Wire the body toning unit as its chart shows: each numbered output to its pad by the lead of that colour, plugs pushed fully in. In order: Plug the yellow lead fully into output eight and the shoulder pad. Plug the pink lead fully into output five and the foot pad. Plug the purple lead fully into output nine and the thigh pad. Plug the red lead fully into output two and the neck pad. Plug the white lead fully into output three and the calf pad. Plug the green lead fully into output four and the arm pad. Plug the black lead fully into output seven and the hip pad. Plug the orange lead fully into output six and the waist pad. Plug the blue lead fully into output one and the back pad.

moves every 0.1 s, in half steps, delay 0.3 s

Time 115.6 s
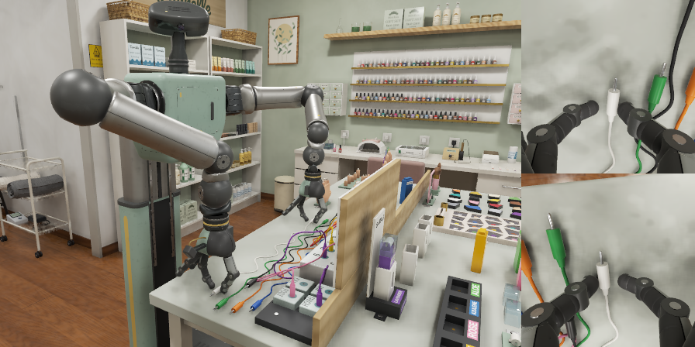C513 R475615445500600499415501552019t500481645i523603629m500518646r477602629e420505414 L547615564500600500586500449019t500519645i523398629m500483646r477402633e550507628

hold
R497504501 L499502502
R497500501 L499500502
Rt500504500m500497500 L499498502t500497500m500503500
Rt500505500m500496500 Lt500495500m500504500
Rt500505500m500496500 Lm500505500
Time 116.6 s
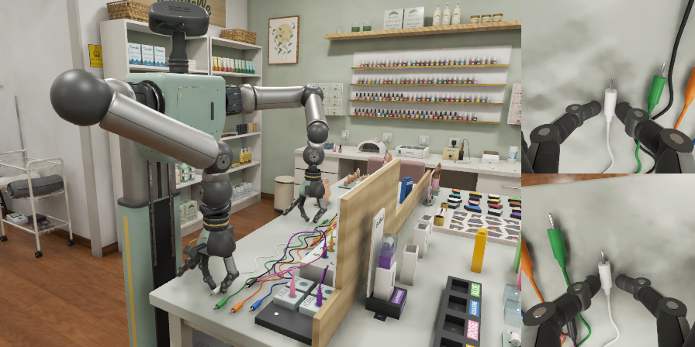C513 R475615445500600499415501552012t500484645i523603629m500514646r477602629e420505414 L547615564500600500586500449011t500515645i523398629m500487646r477402633e550507628

Ri500494505 Lt500496499i500506505m500506498r500502502
R497498501i500494505m500495498r500494505 Li500506505r500504503
Ri500494505r500494505 Li500506505
Ri500493505r500493505 Li500506504r500503502
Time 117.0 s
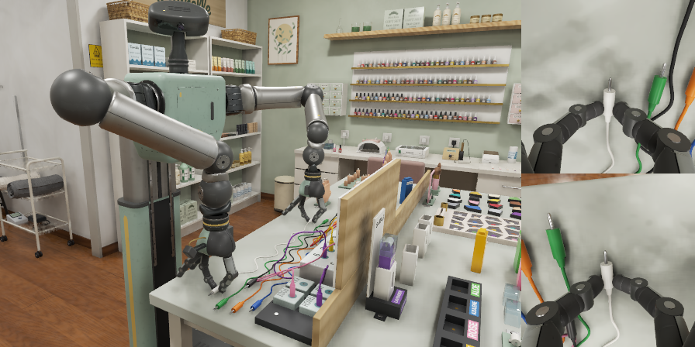C513 R475615445500600499415501552007t500487644i523599632m500511646r477599632e420505414 L547615564500600500586500449007t500514645i523402633m500489646r477402633e550507628

Ri500494504r500495503 Li500503502r500503502
Lr500504503
R489498504500506500500i500497502r500497502 L492498507500494500500i500502501r500504503
R473498507500516500500 L482498520500484500500
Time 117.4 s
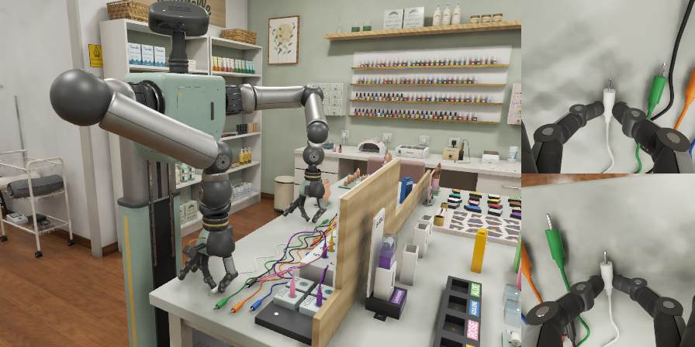C513 R475615445500600499415500552006t500487644i523592638m500511646r477592638e420505414 L547615564500600500586500449007t500513645i523409638m500489646r477406636e550507628

R457500511500526500500i500497501r500496502 L470498532500474500500i500503502r500501500
R449500514500532500500 L462498540500468500500
R447498515500534500500 L461498542500466500500i500502501
R447498515497534501500 L464500541503466499500r500503502
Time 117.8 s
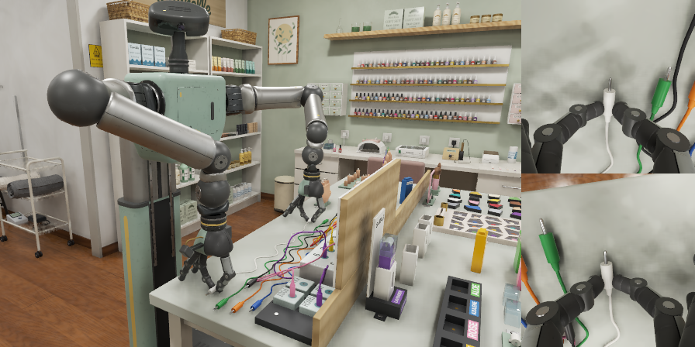C513 R472615446500600499419500559006t500487644i523588640m500511646r477589640e416506414 L545615567500600500590500456007t500513645i523411639m500489646r477410639e548507632

R448500513494532508500 L465500539512470499500
R452500513490528517500 L464500534521476498500
R458500514486522522500 L470502528525480498500e524494438
R464502512484516526500 L473502525529484498500e529490418
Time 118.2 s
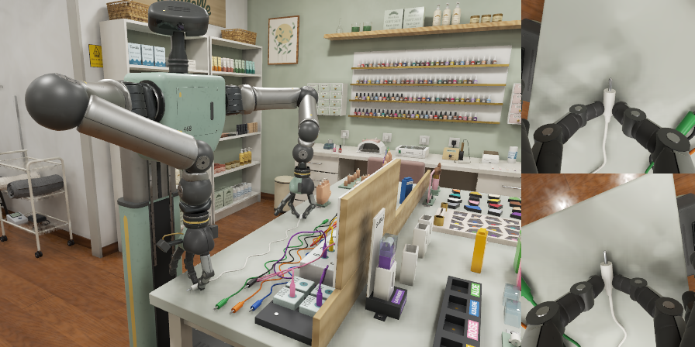C513 R460615450499600498436501577006t500487644i523586640m500511646r477586641e410507413 L536614576501600502598500480007t500513645i523413641m500489646r477411639e546509637

R468502512483512527500 L474500523531488499500e526492409
R470502513484510526500e597492524 L476502520529492498500e522488404
R475502511488508521500e578488522 L482502516523494497500e514488421
hold
